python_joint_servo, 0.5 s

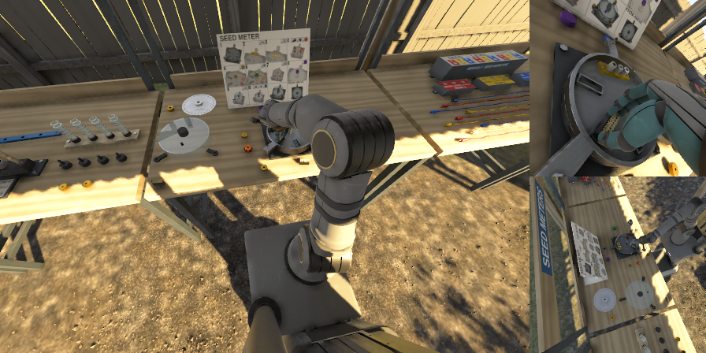R joints 9 15 18 111 -53 43 87, 513 -11 54, -1 0 -100, 73 -68 -1, 29, tips 13 16 104, 19 54 104, 5 61 106. Torso joints 479. Base. Head -10 58. Camera 7 147 586, 52 -9 -85, -17 -98 0
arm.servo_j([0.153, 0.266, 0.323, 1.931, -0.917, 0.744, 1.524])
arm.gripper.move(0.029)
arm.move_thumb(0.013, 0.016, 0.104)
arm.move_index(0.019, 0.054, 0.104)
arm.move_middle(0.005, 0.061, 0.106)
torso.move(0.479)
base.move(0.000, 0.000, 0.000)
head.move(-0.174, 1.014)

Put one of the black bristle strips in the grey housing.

arm.servo_j([0.132, 0.266, 0.313, 1.952, -0.967, 0.738, 1.585])
arm.gripper.move(0.028)
arm.move_thumb(0.012, 0.015, 0.104)
arm.move_index(0.019, 0.055, 0.104)
arm.move_middle(0.005, 0.062, 0.106)
